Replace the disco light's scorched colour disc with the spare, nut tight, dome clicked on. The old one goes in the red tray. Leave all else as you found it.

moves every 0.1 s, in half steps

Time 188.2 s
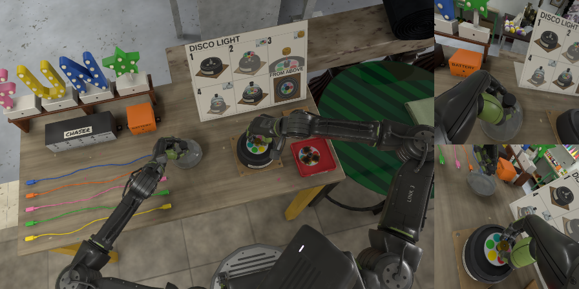C565 R525746366500600500420500559015t514532624i525562626m507562625r491541557l479541552e619685334 L461744363569561538548501412010t516471624i515437626m506455563r490457556l478458551e405715255

R500498498500572502500t504520493m499492496r499501499l500501499e469466503
R500498498500580502500
R499498498498592500500
R499498498498600500500t505520493r500501499e418478516 Lt500489497
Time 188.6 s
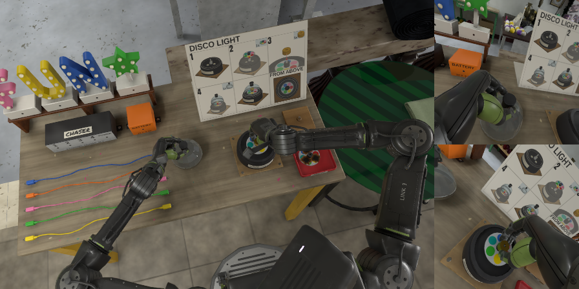C565 R525746366500600499462501593015t514532624i525562626m506562625r490542557l478542551e610679335 L461744363569561538548501412010t516471624i515437626m506455563r490457556l478458551e405715255

R498498500500602500500
R498498500500604500500
R499498498500604500500e402500508
R499498498500604502500
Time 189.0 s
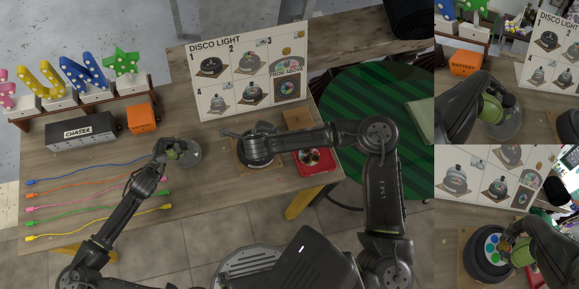C565 R525746366500600500538500593015t513531624i525561626m506562624r490542556l478542551e590677338 L461744363569561538548501412010t515471624i515437626m506455563r490457556l478458551e405715256

R498498500498604501500
R500500500498604500500t507521493i497489496r500501500e415516494
R500500498498604500500e419500485
R500498498498604501500e426502484
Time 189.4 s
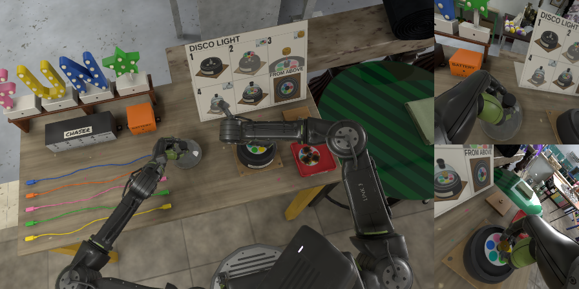C565 R525745367500600501595500530015t512532624i525561626m506562625r490543556l478542551e572679337 L461744363569561538548500412010t515471624i515437626m506455563r490457556l478458551e405715256

R500498500498604501500e442534492
R500500498498574501500t509520493
R501500496498532501500
hold
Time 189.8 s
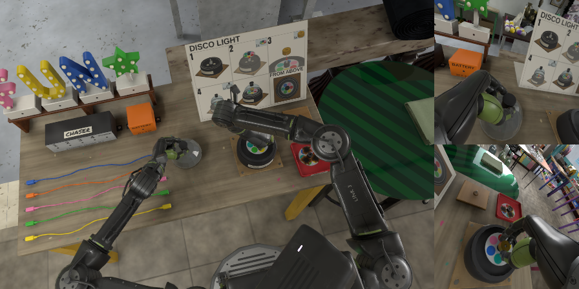C565 R525745367500600501599500488015t511532624i525561626m506563625r490543556l478542551e565684336 L461744364569561538548500412010t515471624i515437626m506455563r490457556l478458551e405715256

Rt511519493i497488496m500490496
hold
hold
R501498496500512502500t512519493i497487495
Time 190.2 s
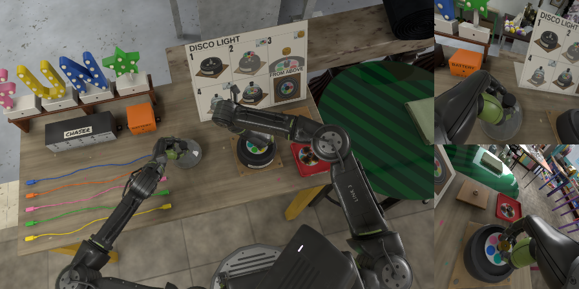C565 R525745367500600500599500487015t512532624i525562626m506563625r490543556l478542551e564684336 L461744363569561538548501412010t515471624i515437626m506455563r490457556l478458551e405715255

R501498496500524502500e484500496
R500500498500534500500e478498491
R500500498500538500500e474494488
R503498497500526502500
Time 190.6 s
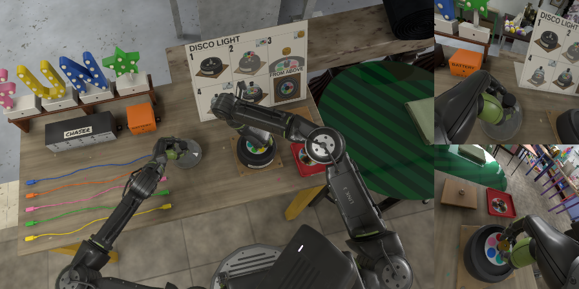C565 R525745367501600500593500464015t513532624i525562626m506563625r490543556l478542551e561683334 L461744363569561538548501412010t515471624i515437626m506455563r490457556l478458551e405715255

hold
R502498499
hold
R502498500500500500500t509515495i497489496m499493497
R502496499500498500500t503505499i499496499m500497499
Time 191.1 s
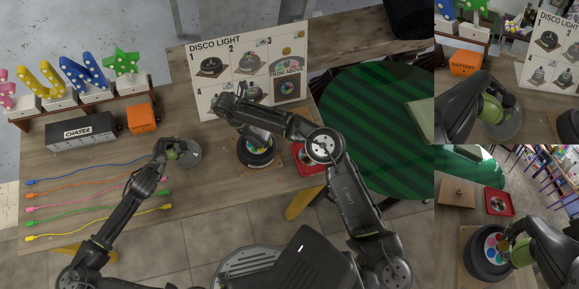C565 R524745367500600500593500463015t513532624i525562626m506563625r490543556l478542551e561683334 L461744363569561538548501412010t515471624i515437626m506455563r490457556l478458551e405715255

R502490499500490500500t500499500i500501500m500501500
R502468499500470500500t500497500i500503500m500503500e509482498
R506446499500448500500t500495500i500504500m500505500e525468500
R528436503500426500500t501488500i499512499m500511500r500498503l500499501e554442498
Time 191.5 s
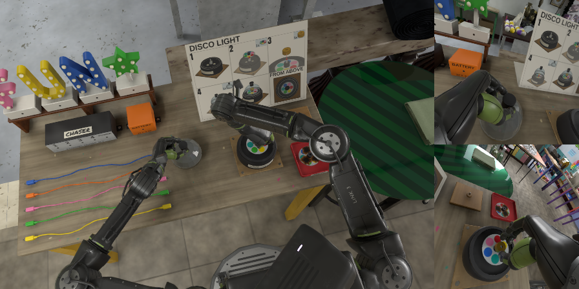C565 R525740367500600500599500485022t513529624i525566626m506566625r490543556l478542551e564678334 L461744364569561538548500412010t515471624i515437626m506455563r490457556l478458551e405715256

R550436508504412501500r500497504l500498505e587426496 L507494497
R564454509514416503500i499506499r500498506l500499504e612436494 L521484499
R568474508525426508500i499501500l500499502e628452489 L534474502
R568484508528430513500l500500502e638470483 L542468504498500501500
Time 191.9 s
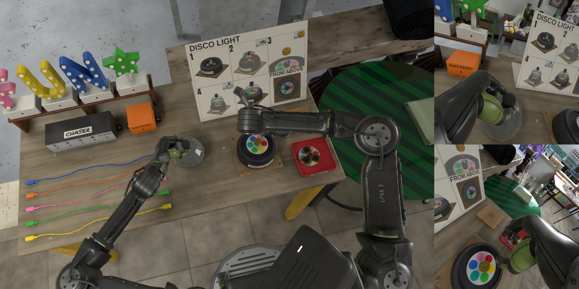C565 R537730369495599509589501546041t514519624i524575625m506576625r490540562l478540555e588664333 L465742364569561538548501412010t515471624i515437626m506455563r490457556l478458551e405715257

R570484508526428519500r500500502e659488472 L552460504
R574484509523426524500r500500502l501500502 L563452503500502502500
R576484510520426527500r500500502l501500502 L567448504499502504500
R575484512516426528500r500500502 L569448504
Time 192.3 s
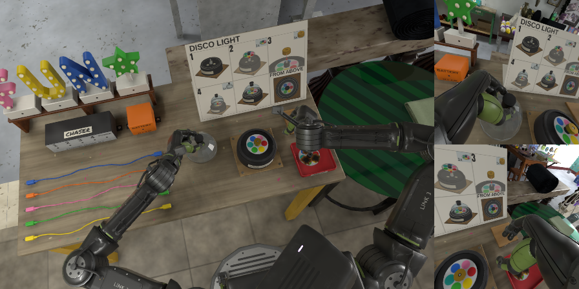C565 R551726372469594517550501587042t514518624i523575625m506576625r490540565l479540558e627668323 L477732365568563537547500412010t515471624i515437626m506455563r490457556l478458551e408715267

R571488513513428530500l500500502e655586409 L567454504500500502500
R555490511508438529500 L559462504500500502500
R537492509502448525500 L551472502
R525496508501454523500 L545480502500502502500
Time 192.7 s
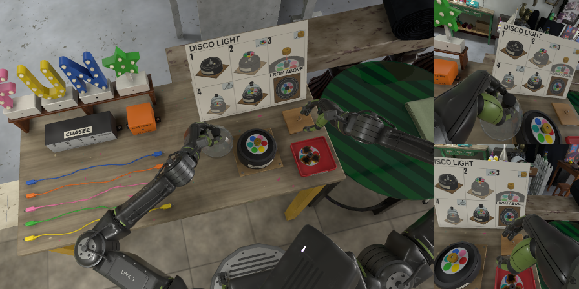C565 R562724374445584501504501600042t514518624i523575625m506576625r490540566l478540560e652684307 L491724366567564537547501412010t515471624i515437626m506455563r490457556l478458551e413714278

R520496509501456521500 L543480502
R517496506500464527500 L557482501500500502500
R512498503495482538500 L586486502500500502500e548492567
R508502500494496534500 L602492504
